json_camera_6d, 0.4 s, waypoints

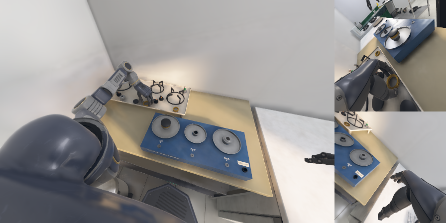R 466 205 330, 0 64 77, 14 -76 64, 96, tips 15 -12 123, 21 106 124, 4 106 125, -13 107 122, -28 104 102. L -140 -59 746, 3 65 76, -90 -31 30, 42, tips 15 -17 125, 24 -74 126, 7 -74 125, -10 -41 66, -21 -39 59. Base. Head 28 50. Camera 611, 0 -64 -77
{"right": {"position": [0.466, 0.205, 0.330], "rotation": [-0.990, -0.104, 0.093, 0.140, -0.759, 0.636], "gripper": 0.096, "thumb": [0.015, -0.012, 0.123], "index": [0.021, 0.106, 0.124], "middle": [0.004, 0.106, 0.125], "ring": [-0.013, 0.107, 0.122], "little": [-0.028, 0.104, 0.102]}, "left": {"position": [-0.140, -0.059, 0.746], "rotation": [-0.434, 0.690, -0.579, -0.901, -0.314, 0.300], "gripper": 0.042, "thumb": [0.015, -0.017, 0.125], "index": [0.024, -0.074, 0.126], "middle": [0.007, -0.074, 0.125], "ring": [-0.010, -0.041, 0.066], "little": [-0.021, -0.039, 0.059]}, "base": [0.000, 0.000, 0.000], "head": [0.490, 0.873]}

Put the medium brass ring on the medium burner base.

{"right": {"position": [0.466, 0.205, 0.330], "rotation": [-0.990, -0.104, 0.093, 0.140, -0.759, 0.636], "gripper": 0.096, "thumb": [0.015, -0.012, 0.123], "index": [0.021, 0.106, 0.124], "middle": [0.004, 0.106, 0.125], "ring": [-0.013, 0.107, 0.122], "little": [-0.028, 0.104, 0.102]}, "left": {"position": [-0.140, -0.061, 0.743], "rotation": [-0.434, 0.690, -0.580, -0.901, -0.313, 0.302], "gripper": 0.024, "thumb": [0.016, -0.036, 0.121], "index": [0.023, -0.064, 0.124], "middle": [0.006, -0.065, 0.123], "ring": [-0.010, -0.041, 0.063], "little": [-0.021, -0.039, 0.057]}, "base": [0.000, 0.000, 0.000], "head": [0.487, 0.873]}
